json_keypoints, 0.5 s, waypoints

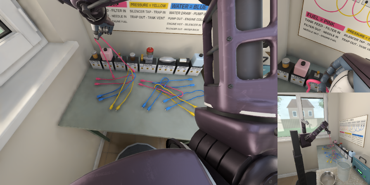R 561 2 314, 19 28 -94, 83 -56 0, 0, tips 15 32 91, 16 45 93, 5 38 52, -9 37 46, -19 36 42. Base. Head -18 56. Camera 119 -23 529, 53 -17 -83, -31 -95 0
{"arm": {"points": [538.1, -32.2, 426.5, 553.0, 7.3, 313.7, 569.6, -3.9, 313.8], "thumb": [15.0, 32.5, 91.0], "index": [15.9, 45.3, 92.6], "middle": [5.4, 37.9, 51.9], "ring": [-8.9, 36.8, 46.1], "little": [-18.8, 35.8, 41.9]}, "base": [0.0, 0.0, 0.000], "head": [-0.311, 0.981]}

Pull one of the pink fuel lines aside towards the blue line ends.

{"arm": {"points": [535.7, -32.1, 438.0, 550.3, 7.2, 325.2, 566.9, -3.9, 325.2], "thumb": [18.0, 53.6, 75.9], "index": [20.8, 25.1, 76.6], "middle": [5.4, 38.1, 52.7], "ring": [-8.9, 36.8, 47.1], "little": [-18.0, 34.8, 42.7]}, "base": [-0.3, -0.1, 0.000]}
